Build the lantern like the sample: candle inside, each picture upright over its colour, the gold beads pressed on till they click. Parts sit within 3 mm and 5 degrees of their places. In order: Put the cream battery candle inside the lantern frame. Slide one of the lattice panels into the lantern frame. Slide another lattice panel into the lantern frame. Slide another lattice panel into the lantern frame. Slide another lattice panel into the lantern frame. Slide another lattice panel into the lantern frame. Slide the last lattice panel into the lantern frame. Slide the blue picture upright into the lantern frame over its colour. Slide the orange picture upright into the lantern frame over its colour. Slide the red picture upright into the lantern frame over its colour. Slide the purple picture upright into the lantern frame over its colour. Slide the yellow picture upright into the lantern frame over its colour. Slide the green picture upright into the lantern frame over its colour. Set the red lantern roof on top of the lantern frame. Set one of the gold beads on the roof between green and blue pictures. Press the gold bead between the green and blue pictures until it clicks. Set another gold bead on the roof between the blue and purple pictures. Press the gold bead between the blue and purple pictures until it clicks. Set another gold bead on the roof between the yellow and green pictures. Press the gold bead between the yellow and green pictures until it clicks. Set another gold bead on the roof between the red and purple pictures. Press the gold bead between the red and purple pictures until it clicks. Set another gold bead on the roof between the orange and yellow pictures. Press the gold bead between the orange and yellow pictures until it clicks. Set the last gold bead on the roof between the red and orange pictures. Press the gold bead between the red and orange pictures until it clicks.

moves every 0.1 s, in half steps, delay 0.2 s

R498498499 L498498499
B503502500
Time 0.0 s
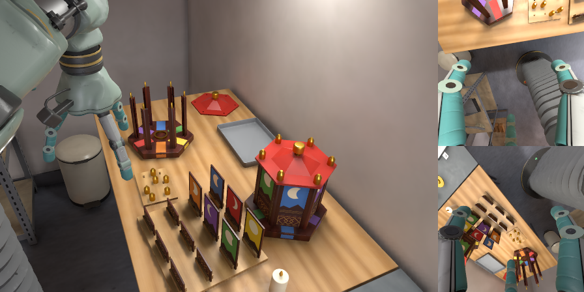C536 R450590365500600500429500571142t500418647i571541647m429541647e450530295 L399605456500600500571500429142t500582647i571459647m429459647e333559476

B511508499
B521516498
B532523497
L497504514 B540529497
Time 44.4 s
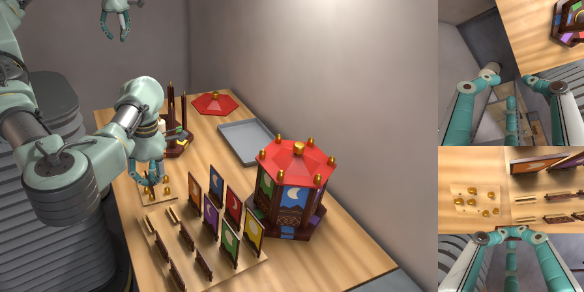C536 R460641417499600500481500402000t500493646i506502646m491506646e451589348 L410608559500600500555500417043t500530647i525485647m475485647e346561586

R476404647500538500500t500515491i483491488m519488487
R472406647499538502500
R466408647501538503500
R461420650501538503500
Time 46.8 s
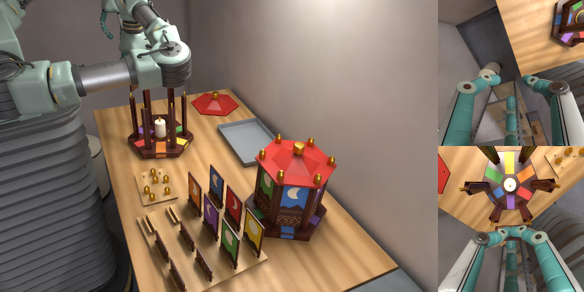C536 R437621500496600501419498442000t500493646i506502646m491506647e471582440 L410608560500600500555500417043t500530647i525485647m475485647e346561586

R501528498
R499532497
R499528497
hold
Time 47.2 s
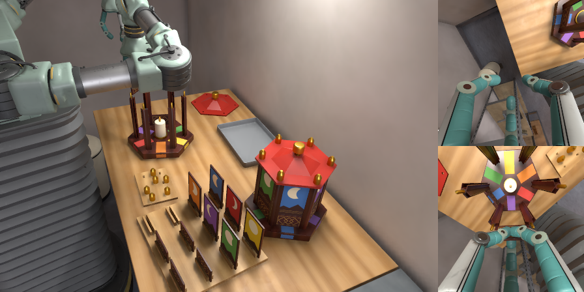C536 R437625500496600501418498443000t500493646i506502646m491506647e472585440 L410608560500600500555500417043t500530647i525485647m475485647e346561586

hold
hold
hold
hold
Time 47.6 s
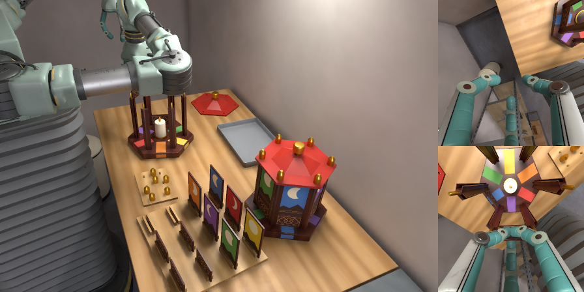C536 R437627500496600501418498442000t500493646i506502646m491506647e472587440 L410608560500600500555500417043t500530647i525485647m475485647e346561586

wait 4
R498512499t500513493i485493491m516490490
R498526499t500511494i487494492m514491491
R499540497501500503500t500509495i489495493m512492492
R499548497505500510500m512492493
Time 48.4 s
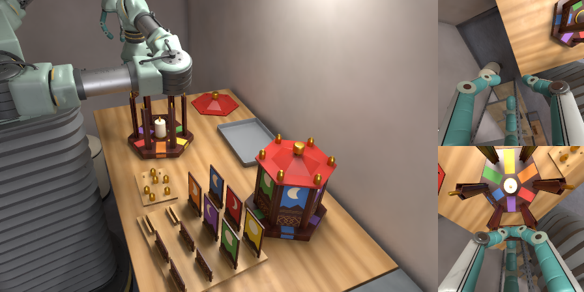C536 R437628500496600501418498443000t500493647i506502646m491506647e472588440 L410608560500600500555500417043t500530647i525485647m475485647e346561586

R501556496510500521500m512491492
R503564497514500531500t500510494i488495493m513491492
R504568495515500540500
R506570496518500543500
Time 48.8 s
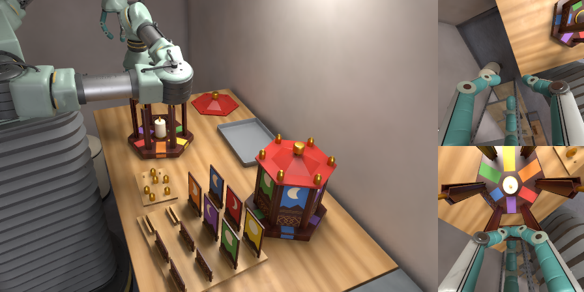C536 R437636500490599504418494442001t500493647i506502646m491506647e473598436 L410608559500600500555500417043t500530647i525485647m475485647e346561586

R504566495517500540500e488602447
R503560497514500533500t500510495i489496493m513491492e485590454
R501562498509500522500
R498570499506500513500i489496494m513491492
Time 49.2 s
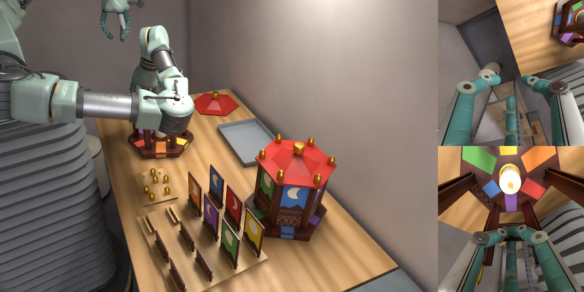C536 R438647499468594513421481441002t500493646i507501646m490506647e472614426 L410607559500600500555500417043t500530647i525485647m475485647e346561586

R496572499
R496570499
R496556499t500509495
R496540499t500507497i492497496m510493494
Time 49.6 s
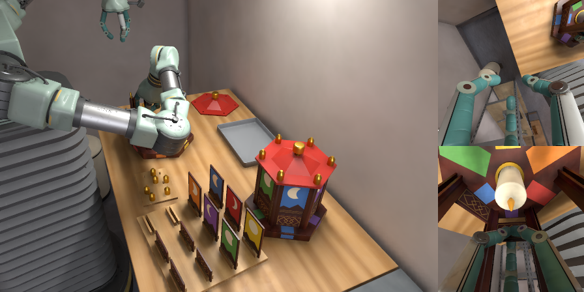C536 R438658499461591516423477441002t500493646i507502646m489507648e469623423 L410608559500600500555500417043t500530647i525485647m475485647e346561586

R496524499t500502499i497499499m504498498
Rt500499500i501500500m499500500
Rt500498500i502501500m498501500
Rt500497500i503502500m497502500
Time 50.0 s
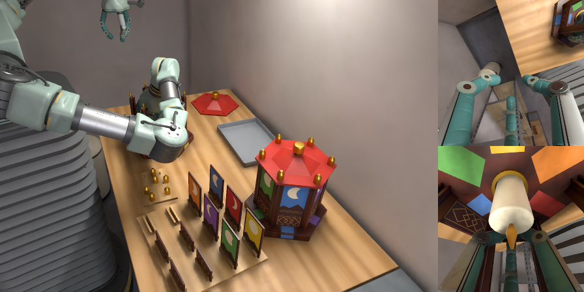C536 R438664499461591516423477441004t500492647i508502646m489507648e468626422 L410608559500600500555500417043t500530647i525485647m475485647e346561586

R498498499t500496500i504502500m497502500
Rt500492499i505504500m496502499
Ri504504501m499500499
Rt500496500
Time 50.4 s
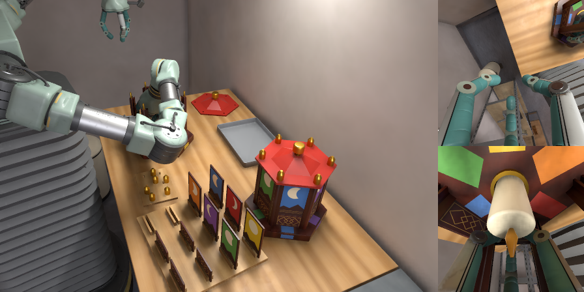C536 R438665499461591516423477441013t500487647i512504646m485509648e468626422 L410608560500600500555500417043t500530647i525485647m475485647e346561586

Ri501502500
Ri501502500
Rt500501500
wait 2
R499484497
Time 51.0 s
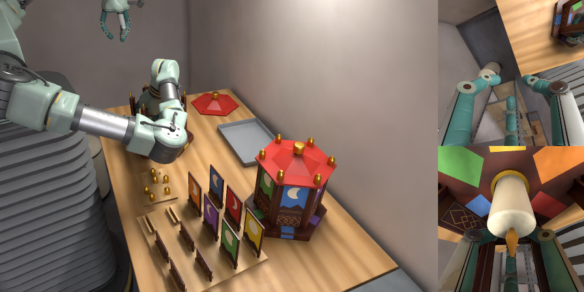C536 R438665499461591516423477441018t500484646i514508647m485509647e468626422 L410608560500600500555500417043t500530647i525485647m475485647e346561586

R499468497
R498436499
R498414499
R498404499498500495500
R496406499496500488500
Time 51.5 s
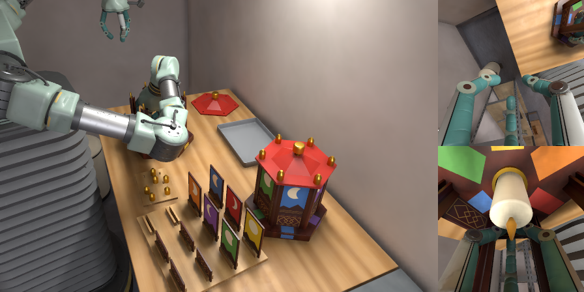C536 R438657499461591516423477441018t500484646i515508647m485509647e470622423 L410608559500600500555500417043t500530647i525485647m475485647e346561586

R496410499490500475500
R494408498484500462500
R494406500479500452500
R493406502479500448500e498366576
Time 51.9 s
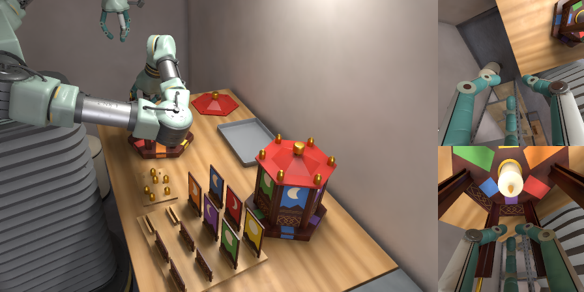C536 R438642499472595512421483442018t500484646i515508647m485509647e473608429 L410608559500600500555500417043t500530647i525485647m475485647e346561586

R494412500482500457500
R498418493488500468500
R511430470494494483500
R528442440496486492500
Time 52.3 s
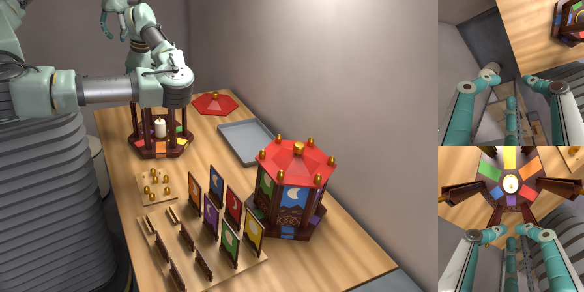C536 R438628500497600501418498443018t500484646i515508647m485509647e472588439 L409608560500600500555500417043t500530647i525485647m475485647e346561586

R547462400499476497500
R560480369500468500500
R568494348500464500500
R571504341500462500500e506502319
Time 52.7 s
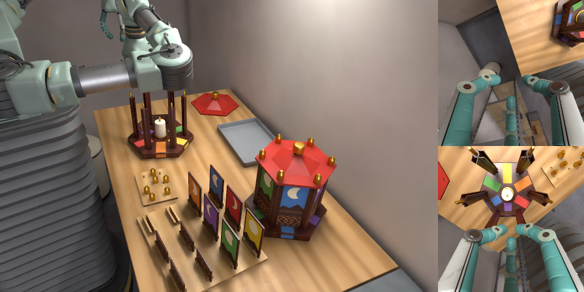C536 R444621487500600500425500434018t500484646i515508647m485509647e475580426 L410608560500600500555500417043t500530647i525485647m475485647e346561586

R571514341500462500500
R568526342499462502500
R566536343499462502500
R564542342498462499500
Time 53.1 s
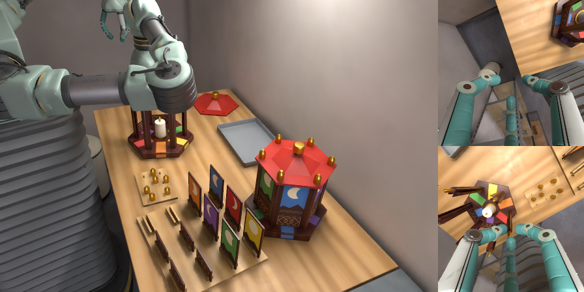C536 R456623461500600500441500420018t500484646i515508647m485509647e475581396 L410608559500600500555500417043t500530647i525485647m475485647e346561586

R562544342498462499500
R560546341498462499500
R558546340500462500500
R558546340500462500500
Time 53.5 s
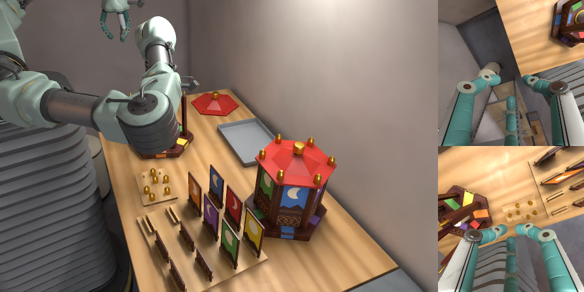C536 R467630436500600500459500409018t500484646i515508647m485509647e464584366 L410607559500600500555500417043t500530647i525485647m475485647e346561586

R557546342501462498500
R555546341499462497500
R553546343499464497500
R548548349498466499500
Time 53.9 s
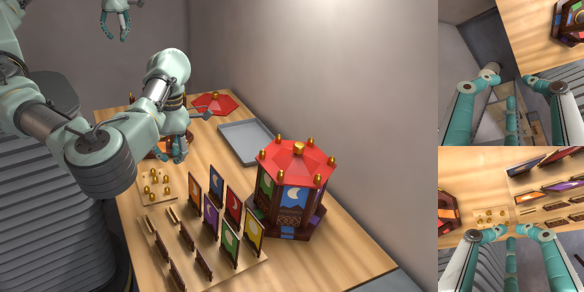C536 R477638410500600501479501402018t500484646i515508647m485509647e448587346 L410607559500600500555500417043t500530647i525485647m475485647e346561586

R539550374498470499500
R529552402498476499500
R517550442
R506542472
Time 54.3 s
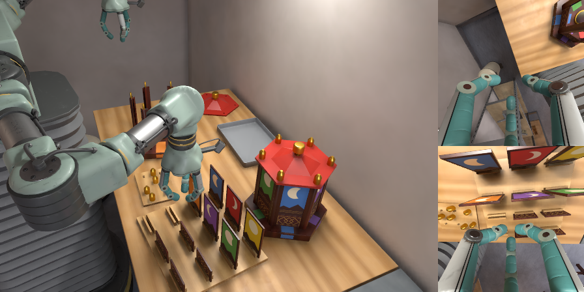C536 R484647388499600500496500400018t500484646i515508647m485509647e437589336 L410607559500600500555500417043t500530647i525485647m475485647e346561586

R499530491
R498516499
hold
hold
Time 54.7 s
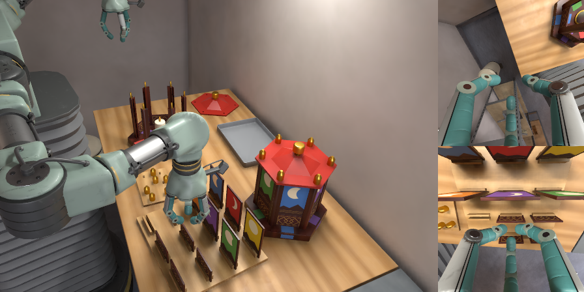C536 R486653384500600500499500400018t500484646i515508647m485509647e435589335 L410608559500600500555500417043t500530647i525485647m475485647e346561586

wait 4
R497496503
R496496505
hold
hold
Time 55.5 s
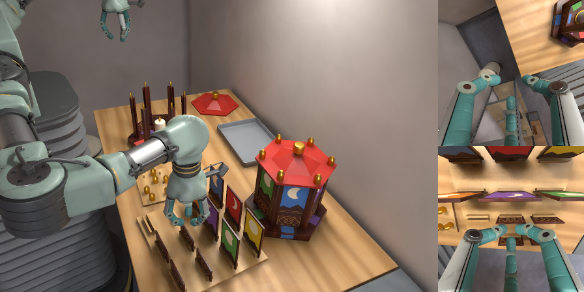C536 R486653384500600500499500400018t500484646i515508647m485509647e435589335 L410607559500600500555500417043t500530647i525485647m475485647e346561586

hold
hold
R496504499500498500500
R496514499
R494532498
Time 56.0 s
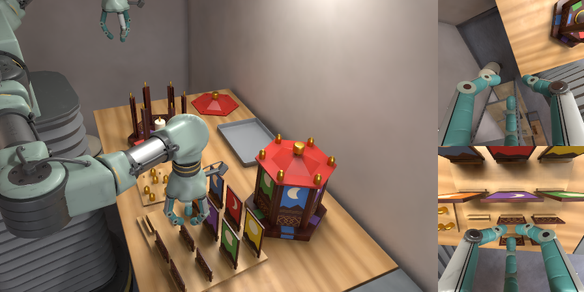C536 R485654385500600500499500400018t500484646i515508647m485509647e435589335 L410607559500600500555500417043t500530647i525485647m475485647e346561586

R494544498501498498500
R496550501
R496548499t500504500i497498500m505497499
R497540501t500505500i496498500
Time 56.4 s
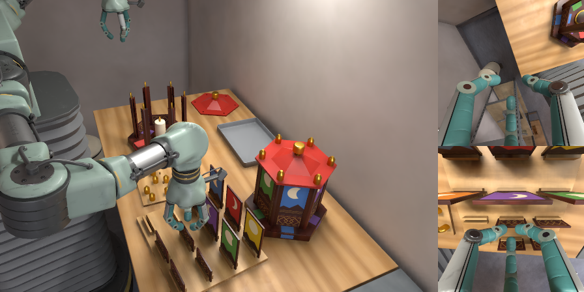C536 R485660384500600500500500400018t500484646i515508647m485509647e435589335 L410607559500600500555500417043t500530647i525485647m475485647e346561586

R497530501i496498500m505497500
R497516501t500505500i496497500m504497500
Rt500505500i496497500m502499500
Rt500505500i495497500m500500499
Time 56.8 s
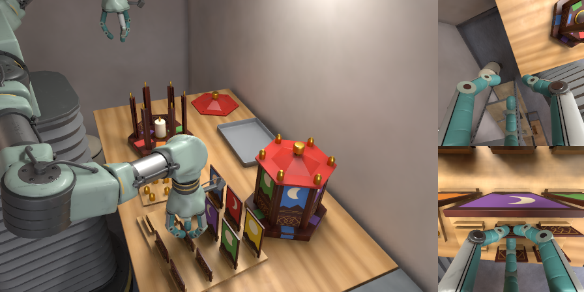C536 R485666384500600500500500400008t500489647i511506647m489506647e436590336 L410607559500600500555500417043t500530647i525485647m475485647e346561586

Rt500506500i495498500
Rt500504498i495498497m506496497
Rt500511493i486493490m516490491
R496492499t500518487i478488482m525485483
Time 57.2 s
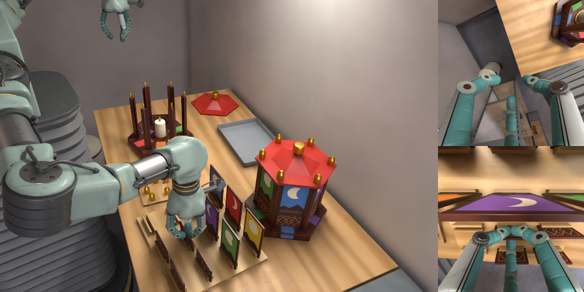C536 R485667385500600500500500400002t500492647i507503646m490506647e436590336 L410608559500600500555500417043t500530647i525485647m475485647e346561586

R496478499i478488483
R496452505t500515491i482491487m521488486
R495422513t500516490i480490486m523486484
R493398538500498500500t500513492i484492489m519488487
R488382568
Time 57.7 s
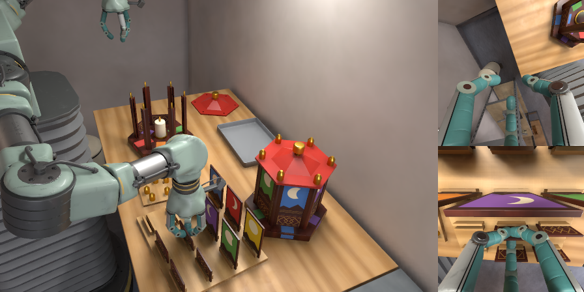C536 R485663385500600500500500400000t500493646i506502645m491506646e436589335 L410607559500600500555500417043t500530647i525485647m475485647e346561586

R485378601499496502500t500515491i483491487m520488486
R482380621t500517490i480490486m523486484
R479394635t500519488i478489483m525485481e593480583 Le503498499
R476410647499498502500i477488482m526484480e598470599
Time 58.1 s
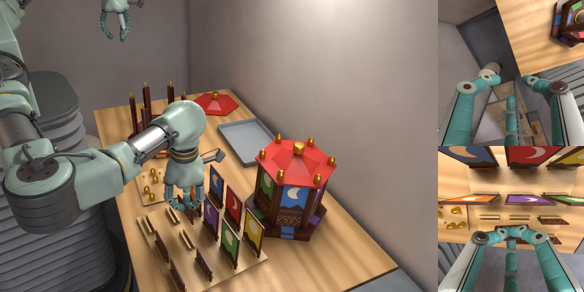C536 R483642398500600500502500400000t500493646i506502645m491506646e443588341 L410607559500600500555500417043t500530647i525485647m475485647e346561586

R474426654499496502500e601468615
R474434659497496501500t500514492i483492489m519488487e598468627
R474440661499496502500i484492489e591466642
R473440663499496502500
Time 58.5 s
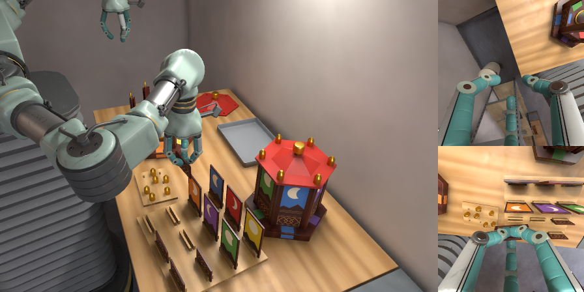C536 R480630419499600500503500400000t500493646i506502645m491506646e459584357 L410608559500600500555500417043t500530647i525485647m475485647e346561586

R473442663499496502500
R473442663499496502500
R472448664500496500500
R473460667500496500500
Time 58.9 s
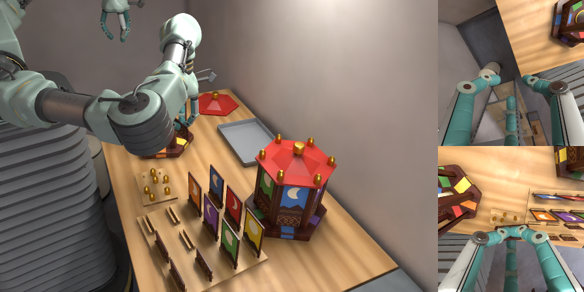C536 R476620449498600498506498400000t500493646i506502645m491506646e471577382 L410608559500600500555500417043t500530647i525485647m475485647e346561586

R473470669500496500500
R472480671499496502500
R473486667t500516490i481491486m521487485
R474490659502496501500t500518489i479490484m523486483e484492662
